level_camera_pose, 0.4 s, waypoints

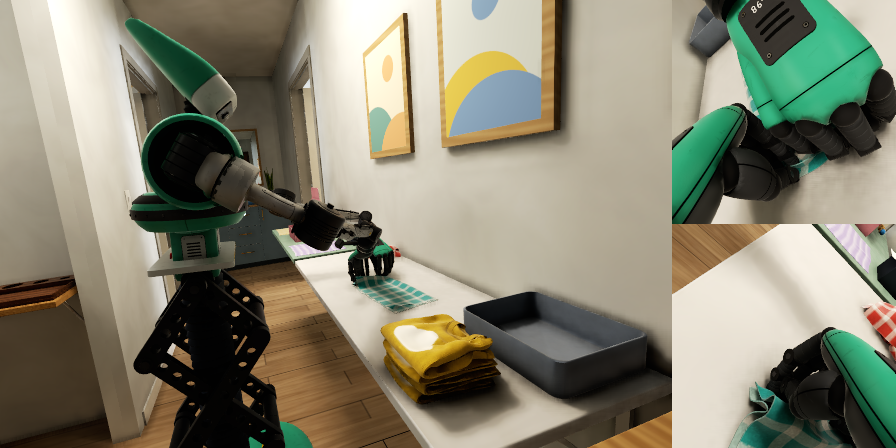R 43 396 1121, 2 100 -1, -35 2 94, 0, tips 17 61 115, 25 46 121, 5 50 123, -12 51 121, -27 53 109. L 126 392 1162, 2 100 -1, -39 2 92, 0, tips 16 -39 125, 22 -51 126, 3 -49 125, -12 -47 122, -27 -49 110. Base. Camera 408, -1 16 99, 100 9 0
R511599530502600499465502594000t500500500i500500500m500500500r500500500l500500500 L532598541502600499461502592000t500500500i500500500m500500500r500500500l500500500 B500500500

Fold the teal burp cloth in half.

Rt502512493i495492497m500495498l500499500 Lt504460477i497522489m502511494r500499500
